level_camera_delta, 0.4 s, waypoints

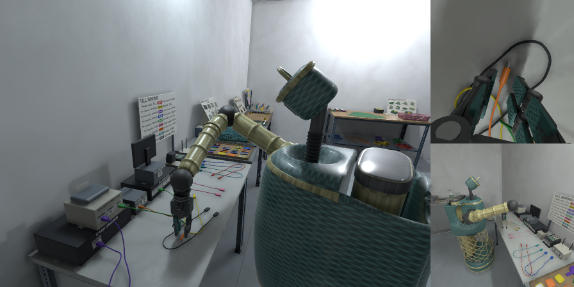R -121 638 780, 0 100 1, -98 0 21, 28. Base. Camera 1474, 1 31 95, 100 -2 0

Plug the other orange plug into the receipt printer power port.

R501516502500501500500 B500500500
